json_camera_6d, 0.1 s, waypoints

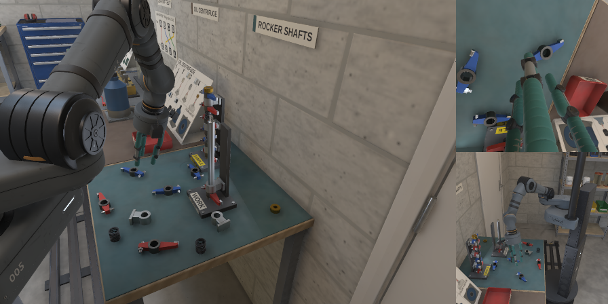R -281 21 954, -30 74 60, -95 -26 -15, 45. Base. Camera 608, 3 -86 -51
{"arm": {"position": [-0.281, 0.021, 0.954], "rotation": [-0.042, 0.619, -0.785, -0.953, -0.261, -0.155], "gripper": 0.045}, "base": [0.000, 0.000, 0.000]}

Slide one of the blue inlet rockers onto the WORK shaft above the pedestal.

{"arm": {"position": [-0.299, 0.018, 0.969], "rotation": [-0.290, 0.521, -0.803, -0.915, -0.396, 0.074], "gripper": 0.045}, "base": [0.000, 0.000, -0.001]}
